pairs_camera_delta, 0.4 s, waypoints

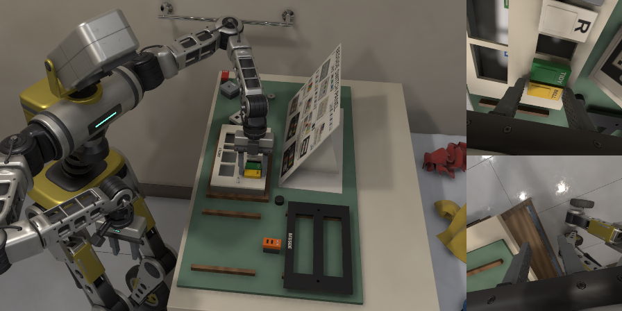R -266 238 1491, -1 74 67, -96 -19 19, 40. L 57 46 1790, -3 88 47, 99 8 -8, 57. Base. Camera 1311, 1 -74 -67

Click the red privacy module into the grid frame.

R: position x=+0 y=+0 z=+0 | L: position x=+1 y=-41 z=-37
